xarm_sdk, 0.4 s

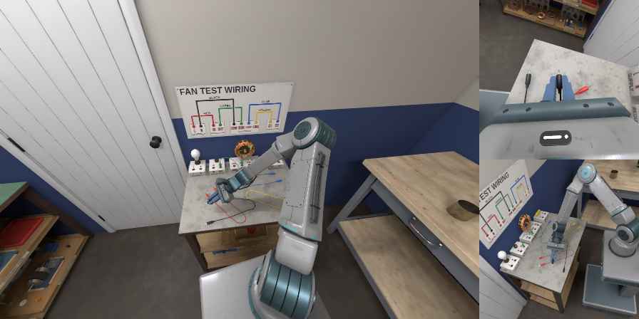R 485 142 80, 6 75 -66, 96 13 23, 11. Base. Head -16 42. Camera 4 128 772, 72 -20 -67, -27 -96 0
arm.set_servo_cartesian([485.0, 142.5, 80.3, 160.4, -45.5, 111.6])
arm.set_gripper_position(85)
base.move(0.0, 0.0, 0.0)
head.move(-15.6, 42.0)

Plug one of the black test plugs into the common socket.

arm.set_servo_cartesian([521.7, 93.0, 105.1, 129.6, -12.8, 134.4])
arm.set_gripper_position(0)
head.move(-15.7, 41.8)
